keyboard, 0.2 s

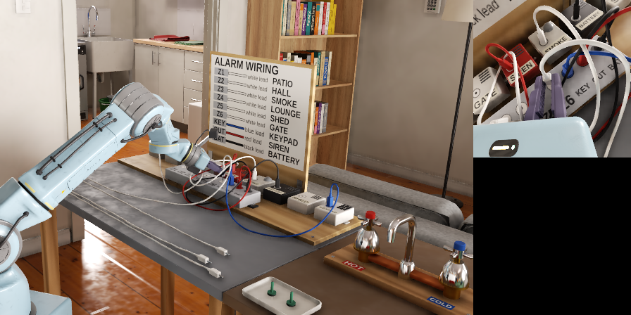R -26 484 1528, 84 50 21, 24 0 -97, 11. Base. Camera 1344, 1 28 96, 100 -4 0

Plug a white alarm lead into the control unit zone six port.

> f6 x11
